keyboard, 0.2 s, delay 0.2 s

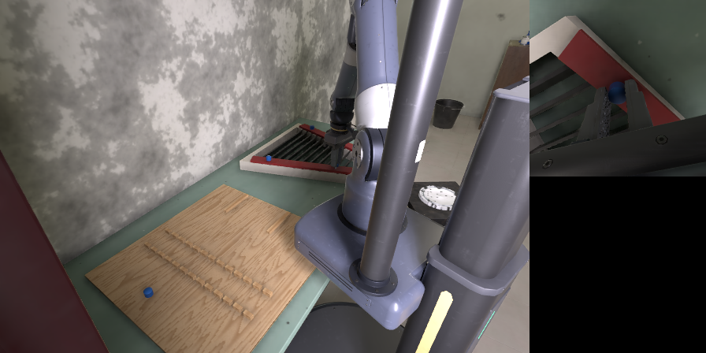R 243 540 958, 0 100 0, -73 0 -69, 19. Base. Camera 615, -1 53 85, 100 3 0

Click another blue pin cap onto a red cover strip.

> d1 f5 x18
